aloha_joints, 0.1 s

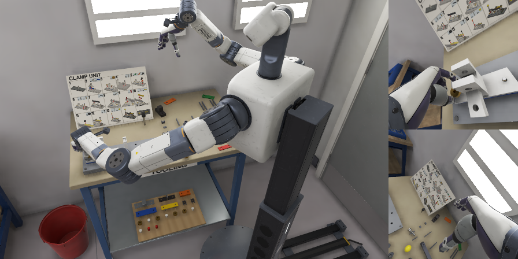R joints 79 15 -43 96 41 -115 49, 592 -73 462, 0 0 -100, 100 0 0, 96, tips 15 -12 123, 21 106 124, 4 106 125, -13 107 122, -28 104 102. L joints 49 41 -52 55 68 -43 -12, 693 379 61, 1 0 -100, -97 26 -1, 6, tips -2 -32 125, 32 -61 126, 7 -44 70, -10 -41 62, -22 -41 56. Torso joints 835. Base. Camera -319 777 1015, 51 -58 -63, -74 -67 2
[0.858, 0.717, -0.904, 0.960, 1.190, -0.745, -0.214, 0.06, -0.002, -0.032, 0.125, 0.032, -0.061, 0.126, 0.007, -0.044, 0.070, -0.010, -0.041, 0.062, -0.022, -0.041, 0.056, 1.373, 0.268, -0.747, 1.678, 0.721, -2.013, 0.851, 1.00, 0.015, -0.012, 0.123, 0.021, 0.106, 0.124, 0.004, 0.106, 0.125, -0.013, 0.107, 0.122, -0.028, 0.104, 0.102, 0.835, 0.000, 0.000, 0.000]

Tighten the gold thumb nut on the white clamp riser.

[0.858, 0.717, -0.904, 0.960, 1.191, -0.745, -0.215, 0.15, 0.006, -0.025, 0.125, 0.025, -0.068, 0.126, 0.007, -0.044, 0.070, -0.010, -0.041, 0.063, -0.021, -0.041, 0.055, 1.373, 0.268, -0.747, 1.677, 0.721, -2.013, 0.851, 1.00, 0.015, -0.012, 0.123, 0.021, 0.106, 0.124, 0.004, 0.106, 0.125, -0.013, 0.107, 0.122, -0.028, 0.104, 0.102, 0.835, 0.000, 0.000, 0.000]
